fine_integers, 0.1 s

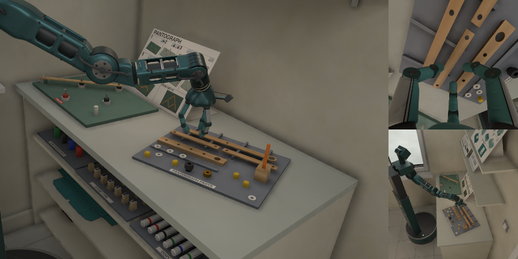R 383 -525 850, 0 0 -100, -96 26 0, 44, tips 0 -30 152, 27 15 153, -26 15 153. Base. Camera -748 -718 1393, 89 16 -43, 23 -97 12
38348,-52485,84977,-19026,24960,3,4424,0,-3033,15233,2659,1535,15270,-2618,1511,15275,0,0,0

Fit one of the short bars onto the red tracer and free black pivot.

38358,-52480,84586,-19028,24960,-2,4365,0,-3016,15230,2582,1486,15261,-2592,1539,15281,-24,0,-2
